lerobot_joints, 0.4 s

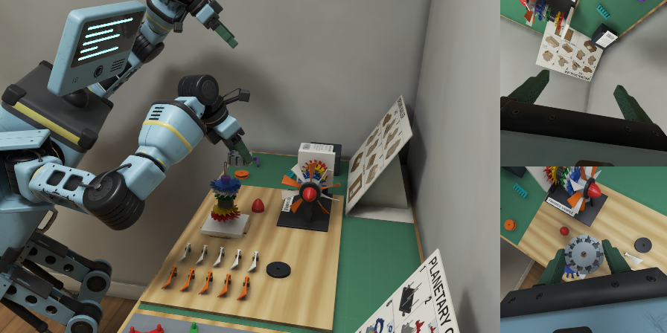R joints 129 49 -56 97 -96 96 21, 603 -269 1038, 49 23 -84, 42 -91 0, 61. L joints 166 6 -72 57 -104 102 -131, 603 48 1267, 71 0 -71, 0 100 0, 110. Torso joints 262. Base. Camera 493 -1432 1503, 11 91 -39, 99 -11 2
{"right_j1.pos": 129.0, "right_j2.pos": 49.0, "right_j3.pos": -55.5, "right_j4.pos": 96.8, "right_j5.pos": -96.2, "right_j6.pos": 96.3, "right_j7.pos": 21.1, "right_grip.pos": 55, "left_j1.pos": 165.7, "left_j2.pos": 5.6, "left_j3.pos": -72.2, "left_j4.pos": 56.8, "left_j5.pos": -104.0, "left_j6.pos": 101.6, "left_j7.pos": -131.0, "left_grip.pos": 100, "t1.pos": 262.3, "forward.pos": 0.0, "left.pos": 0.0, "turn_left.pos": 0.0}

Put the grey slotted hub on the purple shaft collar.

{"right_j1.pos": 128.6, "right_j2.pos": 48.2, "right_j3.pos": -54.6, "right_j4.pos": 104.2, "right_j5.pos": -94.1, "right_j6.pos": 97.1, "right_j7.pos": 26.4, "right_grip.pos": 47, "left_j1.pos": 165.8, "left_j2.pos": 5.6, "left_j3.pos": -72.2, "left_j4.pos": 56.7, "left_j5.pos": -104.0, "left_j6.pos": 101.6, "left_j7.pos": -131.1, "left_grip.pos": 100, "t1.pos": 262.3, "forward.pos": 0.2, "left.pos": 0.1, "turn_left.pos": 0.0}
